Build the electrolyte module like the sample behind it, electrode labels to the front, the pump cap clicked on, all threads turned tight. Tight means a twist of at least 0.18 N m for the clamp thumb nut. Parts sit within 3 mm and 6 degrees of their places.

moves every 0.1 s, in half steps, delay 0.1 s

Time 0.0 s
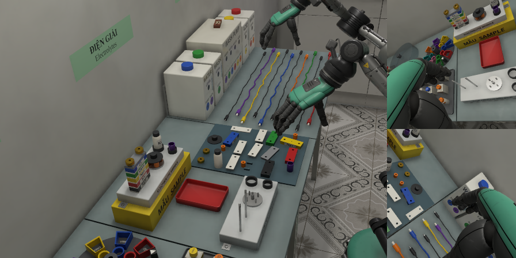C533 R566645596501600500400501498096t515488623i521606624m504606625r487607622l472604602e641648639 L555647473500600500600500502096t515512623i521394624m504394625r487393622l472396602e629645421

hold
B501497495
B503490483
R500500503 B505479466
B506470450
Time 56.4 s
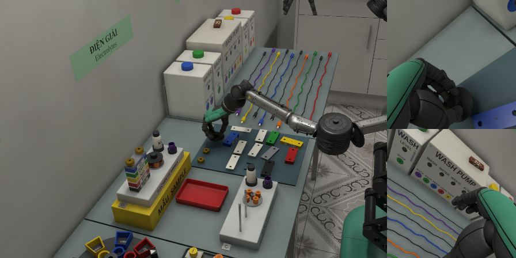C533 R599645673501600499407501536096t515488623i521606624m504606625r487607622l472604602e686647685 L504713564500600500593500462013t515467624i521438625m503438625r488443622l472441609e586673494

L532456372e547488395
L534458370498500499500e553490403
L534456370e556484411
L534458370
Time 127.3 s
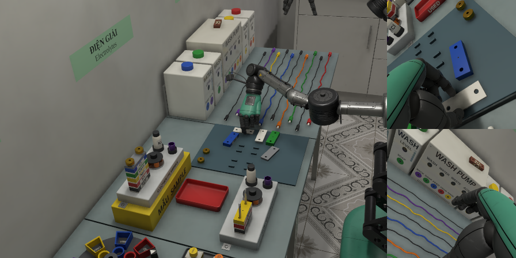C533 R599645673501600499407501536096t515488623i521606624m504606625r487607622l472604602e686647685 L532725585499600500536501593010t515471624i515435625m506457569r490459561l479460555e589677538

hold
hold
hold
L500500500t500499500
L501498498i500501500
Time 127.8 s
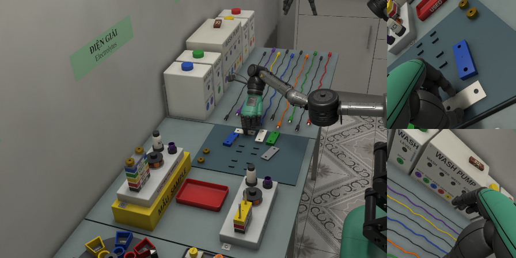C533 R599645673501600499407501536096t515488623i521606624m504606625r487607622l472604602e686647685 L533725584499600500536501593009t515471624i515435625m506457568r490459561l479460555e588676536

Lt500501500i500499500e497490497
L500498500t500502500
Lt500503500i500498500
L500496500t500503500i500497500
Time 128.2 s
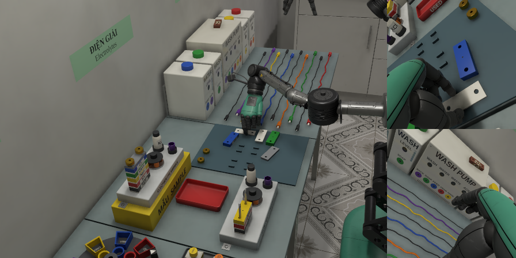C533 R599645673501600499407501536096t515488623i521606624m504606625r487607622l472604602e686647684 L533725583499600500536501593011t515472624i515434625m506457568r490459561l479460555e588675536

L500488500t500504500i500496500
L500480500t500504500m500500502r500500502l500500502e498480499
L501482498i500498500m500501503r500501503l500501502
Lm500500505l500501503
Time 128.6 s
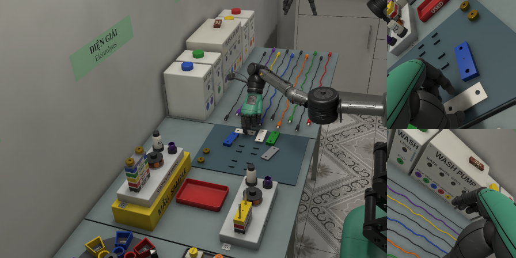C533 R599645673501600499407501536096t515488623i521606624m504606625r487607622l472604602e686647685 L533723584499600500536501593017t515476624i515430625m506457569r490459561l479460555e588673536

Lm500500502r500500502
L500500500i500499500m500499502r500500502l500500502
hold
Lt500504501i499495501
Lt500514502i499484502m500500501
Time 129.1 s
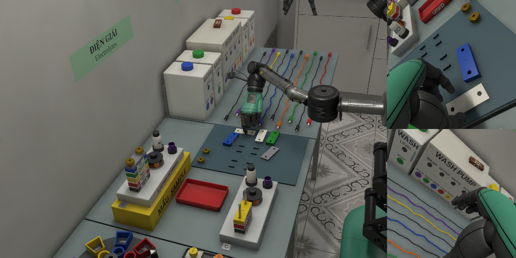C533 R599645673501600499407501536096t515488623i521606624m504606625r487607622l472604602e686648684 L533722583499600500536501593019t515477624i515428625m506457573r491460565l478461559e588672536

Lt500526500i500473500
Lt500529498i500474498
Lt500522497i501482497
hold
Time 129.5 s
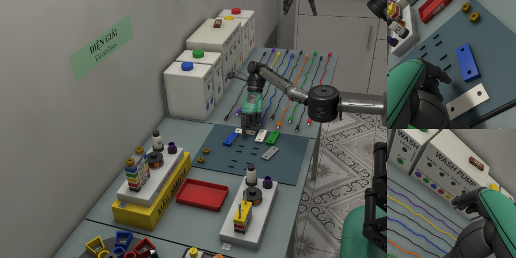C533 R599645673501600499407501536096t515488623i521606624m504606625r487607622l472604602e686648684 L533722583499600500536501593062t515506625i515399625m506457574r491460565l478461559e588672536

hold
hold
L500500500500512500500t500498501i499503501
L500500500500526500500t500492501i499508501
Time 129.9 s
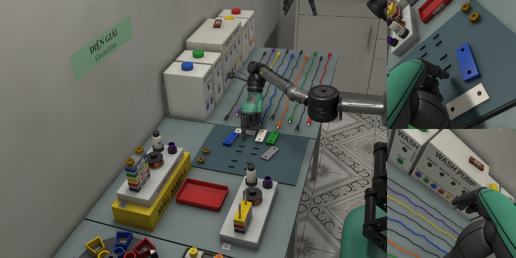C533 R599645673501600499407501536096t515488623i521606624m504606625r487607622l472604602e686648685 L533722583499600500536501593071t515512623i515396624m506457574r491460565l478461559e588672536

L498500499500544500500t500489501i500512501
L497498500500558500500t500486501i500511498
L497498500500570500500i500510492
L497500500500576500500t500495499i500511484e488488426
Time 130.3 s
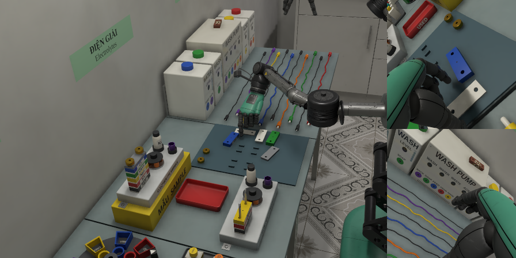C533 R599645673501600499407501536096t515488623i521606624m504606625r487607622l472604602e686648685 L533722584500600499561501580054t515502625i515409625m506457574r491460565l478461559e585672527

L499502502501578498500t500499497i501511484
L499500502501576498500t500495493i501510490
L497500500500576500500t501490485i501504497
L497500500502578501500t501489484i501504500e502496430
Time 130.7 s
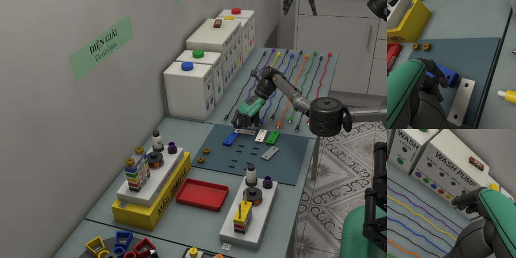C533 R599645673501600499407501536096t515488623i521606624m504606625r487607622l472604602e686647685 L532722584500600499593500536039t515494623i516424608m506457574r491460565l478461559e584670512

L497500500503578500500t501490488
L497500500501578498500t499499500i500502500
L497500500500578500500t499501501i500504499m500500498r500500499l501500499
L497500500500578500500t501496499i500501500m500500501r500500501l501500500
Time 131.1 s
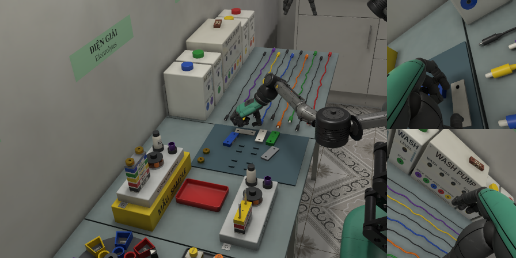C533 R599645673501600499407501536096t515488623i521606624m504606625r487607622l472604602e686647685 L532722584500600499597500474026t516483609i517427608m506457574r491460565l478461559e586671496

L497502500501578498500t500497496i500500499m500500499r499500500e508502467
L496502502501578498500t500498497m500500498r499500498l500500498
L496500502503576500500t500499499i500499500m500500501r500500501l500500501
L496500499501576498500i500501500m500500501r500500501l500500501
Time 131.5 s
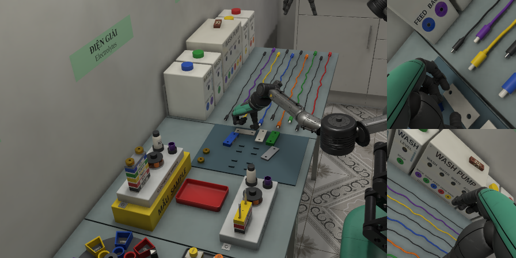C533 R599645673501600499407501536096t515488623i521606624m504606625r487607622l472604602e686647685 L531723584500600499573499432022t516480606i517428607m506457573r490460565l479461559e587671492

L496502499501578498500i500502500m500500499r500500499l500500499
L497502500500580500500t500499500i500500501m500500501r500500501l500500501
L499502502502580501500r500500501l500500501
L499500502502578501500
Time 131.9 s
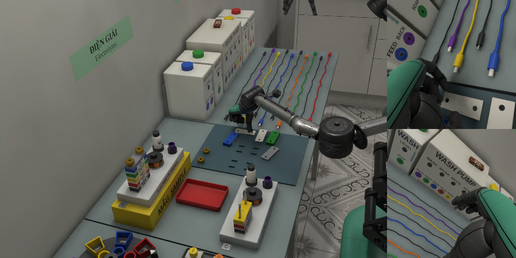C533 R599645673501600499407501536096t515488623i521606624m504606625r487607622l472604602e686647685 L530723584501600499527499404021t516479606i517429607m506457573r490460565l478461558e586675495

L499502502500570500500i500499500
L499504502500560500500
L499502502500544500500
L500500500500530500500
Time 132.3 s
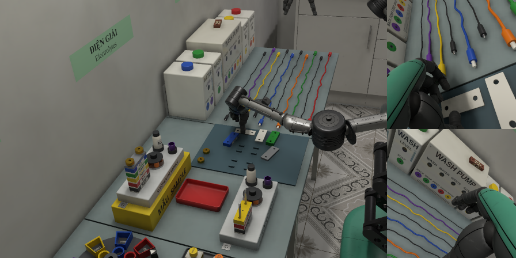C533 R599645673501600499407501536096t515488623i521606624m504606625r487607622l472604602e686647685 L530724585501600500478500403021t516478606i517428608m506457575r490460566l478461560e584678509

hold
L500500500499504502500
hold
L500498500
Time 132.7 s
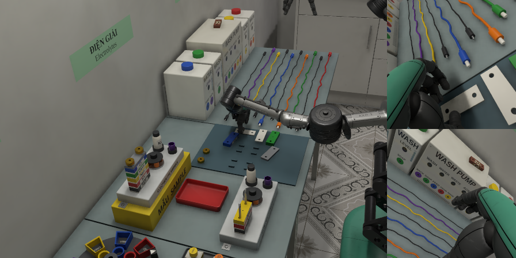C533 R599645673501600499407501536096t515488623i521606624m504606625r487607622l472604602e686647685 L530724585500600500465500407021t516478606i517428608m506457575r490460566l478461560e584677515

L500500500500500500500
L501512498500502500500
L501526498
L500530500500502500500e500506503
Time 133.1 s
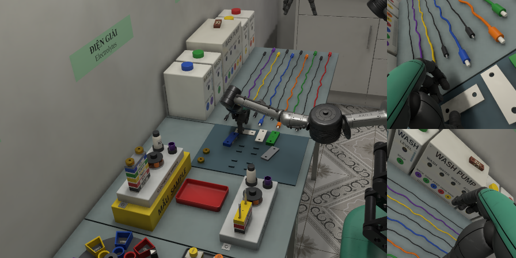C533 R599645673501600499407501536096t515488623i521606624m504606625r487607622l472604602e686647685 L530724585500600500464500407021t516478606i517428608m506457575r490460566l478461560e584677515

L500524500e500502503
L500512500
hold
hold
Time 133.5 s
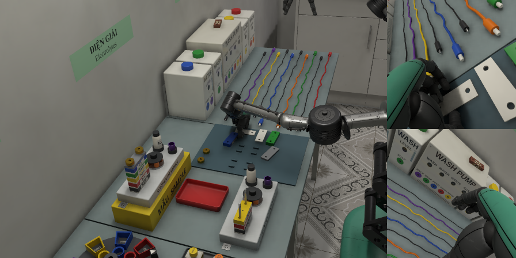C533 R599645673501600499407501536096t515488623i521606624m504606625r487607622l472604602e686647684 L530729585501600499463500407021t516478606i517428608m506457575r490460566l478461560e585678515

hold
Lt501497500i500503500
Lt501495500i500505500
hold
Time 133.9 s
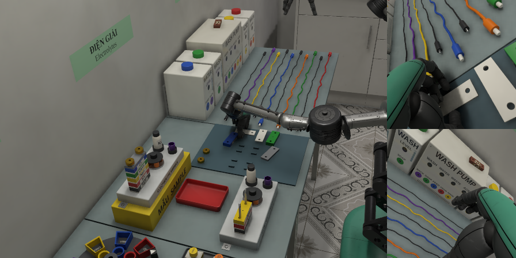C533 R599645673501600499407501536096t515488623i521606624m504606625r487607622l472604602e686647685 L530730585500600500463500407019t517477606i517429608m506457575r490460566l478461560e585678516

Li501505500
Lt500498500
hold
Lt500501499i500502499m500500499r500500499l501500499
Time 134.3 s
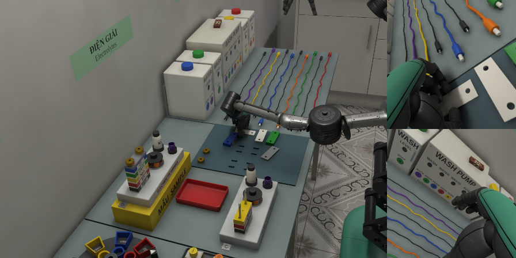C533 R599645673501600499407501536096t515488623i521606624m504606625r487607622l472604602e686647685 L530729585500600500463500407013t517474607i518434608m506457575r490460566l478461560e585678515

Lt500499498i500504498m500500497r500500497l501500498
L501498498i500503498l501500497
L501482496500498500500t501495499i501504499m500500497r500500497
L498462490500496500500i501505498m500500497r500500497l500500497
L497452476500492500500t500495499i501506498m500500497r500500497
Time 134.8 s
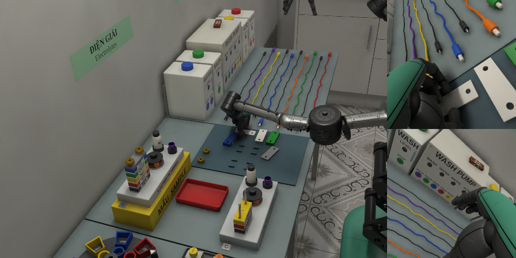C533 R599645673501600499407501536096t515488623i521606624m504606625r487607622l472604602e686647685 L530729584501600499464500407013t517474606i517434608m506457572r490460563l479461557e585678515

L494456455500484500500t500494498i501508498m500500497r500500497l500500498
L491460426500474500500i501508497m500500497r500500497l501499498
L487462399500464500500
L485462381500458500500t500493497m500500497r500499497l500499498e524486378
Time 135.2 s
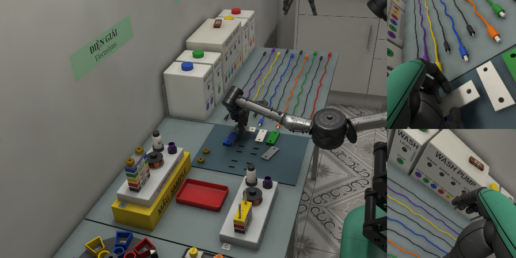C533 R599645673501600499407501536096t515488623i521606624m504606625r487607622l472604602e686647685 L529719576500600499474499403013t518474607i517435608m506457568r490460560l479461554e585675503

L486462373500456500500e533482383
L484460372501454498500e542482394
L484460372501454498500m500499498r500499499l500499499e549484404
L484460372500454500500e549482416
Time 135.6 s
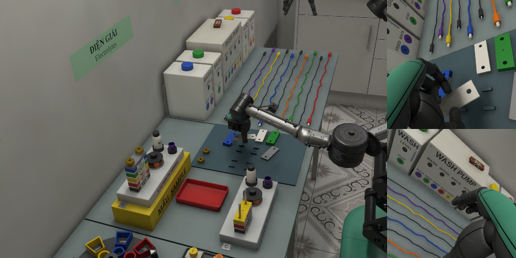C533 R599645673501600499407501536096t515488623i521606624m504606625r487607622l472604602e686647684 L526712550500600500506500400013t518474607i517435608m506457565r490459557l479460552e592673479

L484462372498454499500
L484462372498454499500m500499499r499499499l500499499
L484464372498454499500
L483466371500454500500
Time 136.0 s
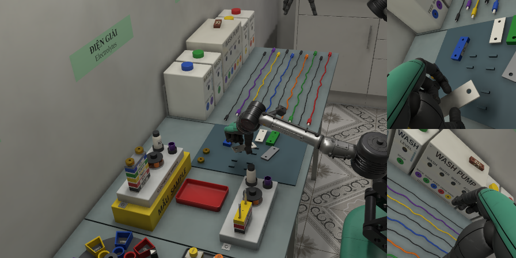C533 R599645673501600499407501536096t515488623i521606624m504606625r487607622l472604602e686647685 L523704524500600500538500408014t518474607i517435608m506455563r490458557l478458551e602669463

L484466369500454500500
L484466369500454500500
L483468371500454500500
L484472372498454499500
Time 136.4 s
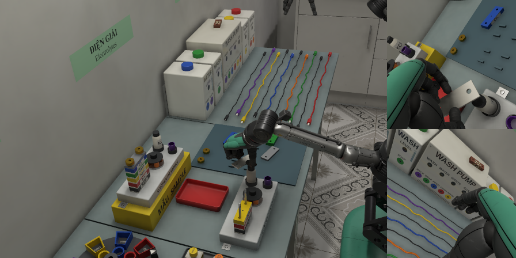C533 R599645673501600499407501536096t515488623i521606624m504606625r487607622l472604602e686647685 L520697497500600501566500425014t518474607i517435608m506455563r490458556l478458551e612668454

L484476375498454499500
L485490386500458500500
L488504404499466502500
L492510430497474500500
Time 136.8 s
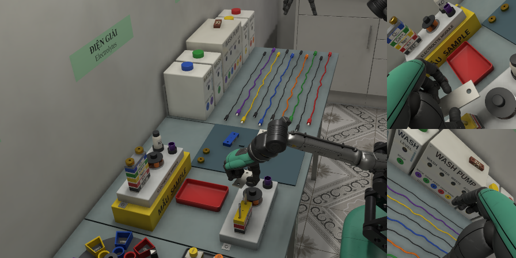C533 R599645673501600499407501536096t515488623i521606624m504606625r487607622l472604602e686647685 L517692471501600501587500450014t518474607i517435608m506455563r490458556l478458551e616667451

L494510455497482500500
L496506478
L499502492500498500500
hold
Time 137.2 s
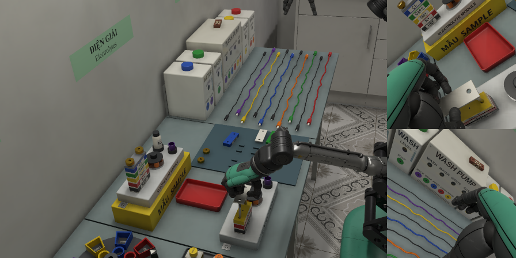C533 R599645673501600499407501536096t515488623i521606624m504606625r487607622l472604602e686647685 L516694460501600500593500463014t518474607i517435608m506455563r490458556l478458551e618667450

hold
L500500500505502497500
L498500499510502495500
L498500499508502497500
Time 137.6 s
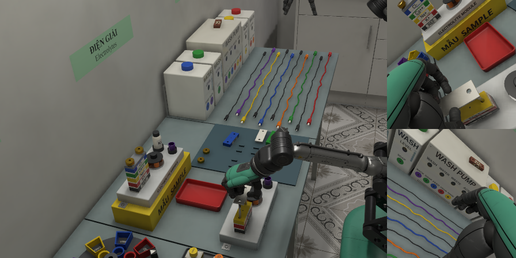C533 R599645673501600499407501536096t515488623i521606624m504606625r487607622l472604602e686647685 L516694460501600502593499462014t518474607i517435608m506455563r490458556l478458551e617667450

L500500500504500498500
L502504501
L500508500
L500508500
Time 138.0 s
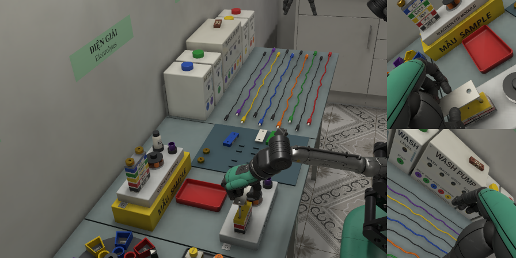C533 R599645673501600499407501536096t515488623i521606624m504606625r487607622l472604602e686647684 L516695460503600506592499462014t518474607i517435608m506455563r490458556l478458551e616667451

L500506500
L500504500
hold
hold
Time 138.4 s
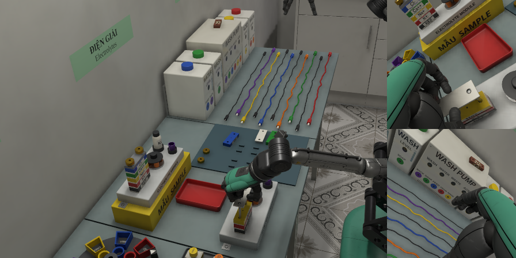C533 R599645673501600499407501536096t515488623i521606624m504606625r487607622l472604602e686647685 L516696460503600506592499462014t518474607i517435608m506455563r490458556l478458551e617667451

hold
L500504500
L502510501
L503518500
L501522498
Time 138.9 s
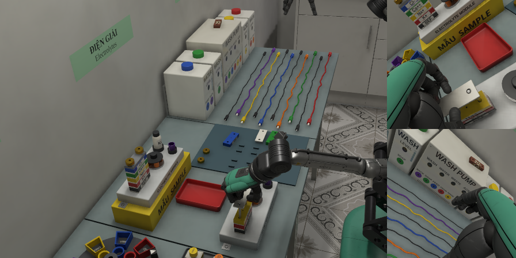C533 R599645673501600499407501536096t515488623i521606624m504606625r487607622l472604602e686647685 L516697460503600506592499462014t518474607i517435608m506455563r490458556l478458551e617667450

L500520500
L500514500
hold
L501502498
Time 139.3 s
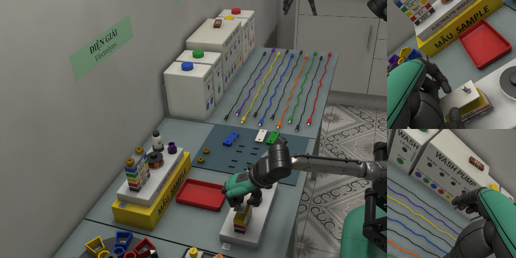C533 R599645673501600499407501536096t515488623i521606624m504606625r487607622l472604602e686647685 L516702460503600506592499462014t518474607i517435608m506455563r490458556l478458551e618668450

hold
hold
L500496500t499495498i501506498r500499500
Lt500498499i501502499r500499500
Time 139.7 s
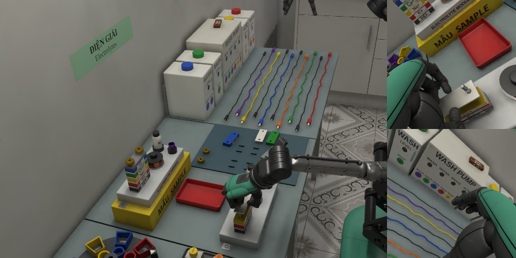C533 R599645673501600499407501536096t515488623i521606624m504606625r487607622l472604602e686647685 L516702460503600506592499462014t518474607i517435608m506455563r490458556l478458551e618668450

Lt500501500i500499500r500501500
L500496500t500502500r500501500
L500486500t500503500i499498500
L500476500t499505500i499493500m500501504r500501502l500501501
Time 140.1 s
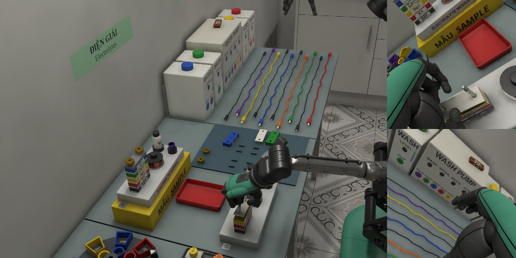C533 R599645673501600499407501536096t515488623i521606624m504606625r487607622l472604602e686647685 L516701460503600506592499462016t517476607i517434608m506455563r490458556l478458551e617668450

L500480500t499503499i499494499m500501506r500501506l501502505
Lm500500506r500501505l500501503
Lm500500506l501502505
Lm500500505r500500502l501501504
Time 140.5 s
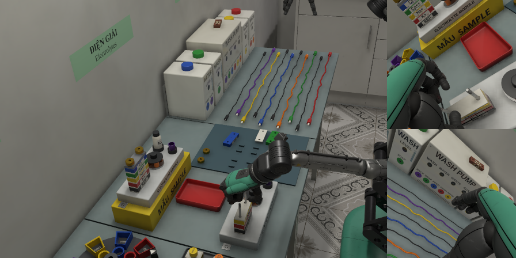C533 R599645673501600499407501536096t515488623i521606624m504606625r487607622l472604602e686647685 L516698460503600506592499462022t516479606i517428608m506456570r490459561l478460555e617667450

Lm500501504r500501503l500500501
Lt501501504i500497506m500501506r500501503
Lt501510513i500487515m499498521r500502516l501502504
Lt501522517i501475516m498477542r498489541l502502526
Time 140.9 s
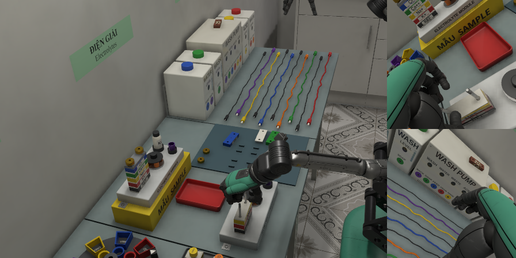C533 R599645673501600499407501536096t515488623i521606624m504606625r487607622l472604602e686647685 L516698460503600506592499462023t517479609i516425612m506457576r490461565l478460556e617667450

Lt500529512i503472509m498445545r495454555l498480548
Lt500524504i505482502m499447529r497438541l492442542
Lt498512499m500460509l491436519
L497516500t498505499i502499500m500482500r501464503l496459499
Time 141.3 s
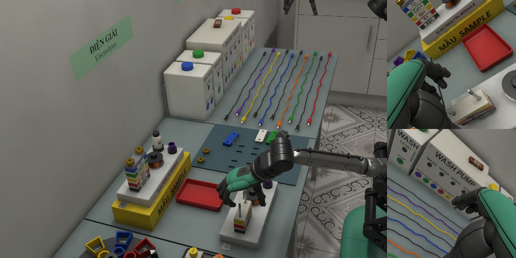C533 R600645673500600499407501536096t515488623i521606624m504606625r487607622l472604602e686647684 L516697460503600505592500462094t517510624i520395624m504406625r486416623l474425610e617667450

Lr501485498l500483494
Lt499501500l501494497
Lt499495501i500501500m500501500r500499499l500499500
L505496510500508500500t500488501i500506501m500508500r500507500l500506503
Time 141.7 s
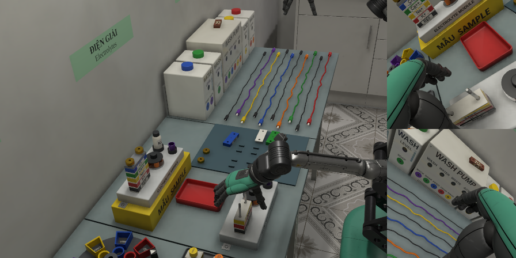C533 R599645673501600499407501536096t515488623i521606624m504606625r487607622l472604602e686647684 L516698460503600506592499462096t515512623i521395624m504394625r488393622l472397603e617667450

L509498523500520500500t500487501i500511501m500513500r500512500l500509505
L514498544500536500500t500488501i500514501m500512500r500512500l500511504
L523496562499552502500i500512500m500512500r500511500l500511503
L530494579499564502500t500497499i500511500m500512500r500512500l500510501
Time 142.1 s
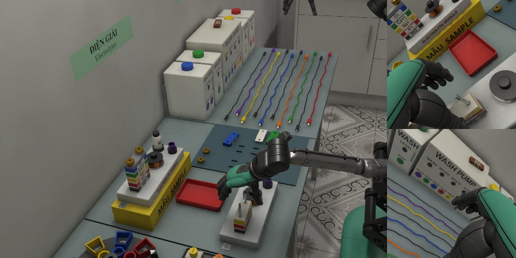C533 R599645673501600499407501536096t515488623i521606624m504606625r487607622l472604602e686647685 L518698466504600505584499446074t515497627i521408626m504407625r488406622l472409608e616668451

L534494586499570502500t500498498i500511500m500512500r500512500l500511500
L535494591500574500500t500493499i500511500m500512500r500512500l500511500
L535496591500576500500t500490500i500511500m500511500r500511500l500506500
L535496591500576500500t500489500i500505500m500505500r500505500l500503500
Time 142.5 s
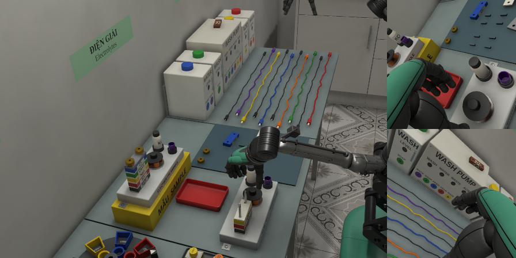C533 R599645673501600499407501536096t515488623i521606624m504606625r487607622l472604602e686647685 L524697484505600502547499412054t515492624i521422626m504422625r488421622l472423609e612668454

L536498590500576500500t500489500i500504500m500504500r500504500l500501500e462500538
L536498592500576500500t500498500i500503500
L536500592500574500500t500501500i500501500m500501500r500501500
L536506592500574500500t500497500r500501500
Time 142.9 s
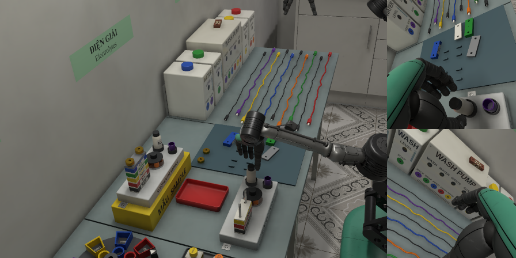C533 R599645673501600499407501536096t515488623i521606624m504606625r487607622l472604602e686647685 L531696503504600499494499400039t515482625i521428626m504428625r488426622l472425609e604669462

L536512590500574500500t501494499i500502499m500501500
L534520588500574500500t500498500i500500499m500501500
L534526588502572501500t500499500m499500500e463506561
L534530588503572500500i500499500m500499500e463506566
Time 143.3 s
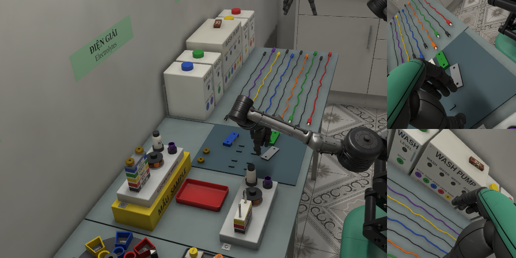C533 R599645673501600499407501536096t515488623i521606624m504606625r487607622l472604602e686647685 L538700522502600497444499417036t515479624i521429625m504428625r488427622l472425609e595671473

L534530588501572498500t500499500e468504570
L534534588500572500500i500500501e471494573
L533532587502572501500e474482573
L536530587503572500500e478476577
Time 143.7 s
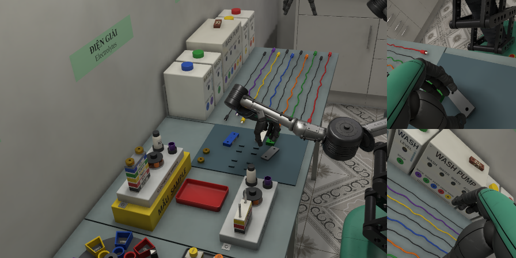C533 R599645673501600499407501536096t515488623i521606624m504606625r487607622l472604602e686647684 L546707542500600497408499462036t515479624i521428626m504427625r488427622l472425609e587670490

L536532587501572498500e483472583
L534530588503572500500e486468592
L533532587503572500500e495472591
L531528580503566500500e499476589
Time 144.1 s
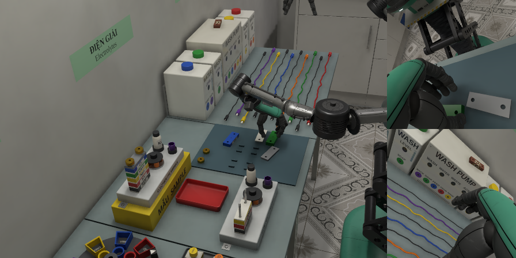C533 R599645673501600499407501536096t515488623i521606624m504606625r487607622l472604602e686647684 L552713558500600498400500507036t515479624i521428626m504427625r488427622l472425609e584665504

L526524568500556500500e505482579
L519516551502542501500e506488561
L515512534502530501500e506494539
L508506518501518498500e504498522
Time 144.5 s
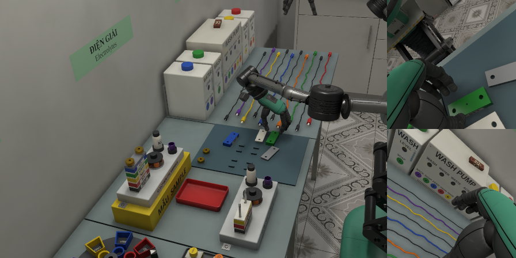C533 R599645673501600499407501536096t515488623i521606624m504606625r487607622l472604602e686647684 L557718571500600499409500542036t515479624i521428626m504427625r488427622l472425609e585662520

L505502507
L502500501500500500500
L500500500
hold
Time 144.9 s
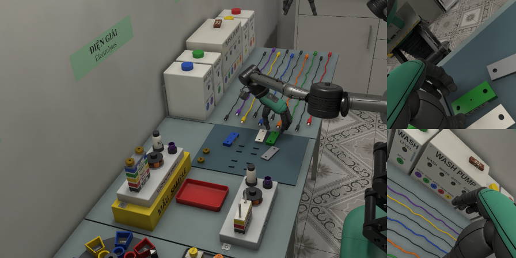C533 R599645673501600499407501536096t515488623i521606624m504606625r487607622l472604602e686648684 L557718573500600499412501547036t515479624i521428626m504427625r488427622l472425609e585661523

L500510500
L500522500
L500528500
L500526497
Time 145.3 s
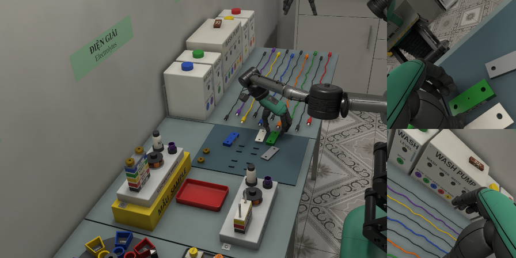C533 R599645673501600499407501536096t515488623i521606624m504606625r487607622l472604602e686648684 L557721573500600499412500547036t515479624i521428626m504427625r488427622l472425609e585663524

L501516498
L501508498
hold
hold
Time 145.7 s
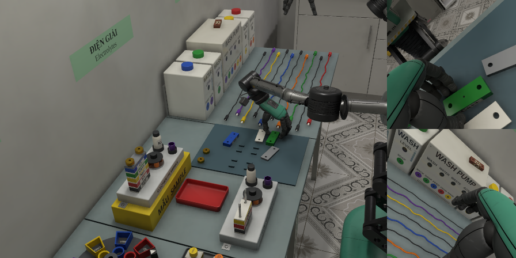C533 R599645673501600499407501536096t515488623i521606624m504606625r487607622l472604602e686648684 L557724573500600499412500547036t515479624i521428626m504427625r488427622l472425609e585664523

Lt500499500i500502500m500501500r500502500l500501500
L500498500t500495500i500506500m500505500r500505500l500505500
Li500506500r500505500
Lt500495500i500505500m500505500r500505500l500505500
Lt500499500m499500500r500505500l500505500
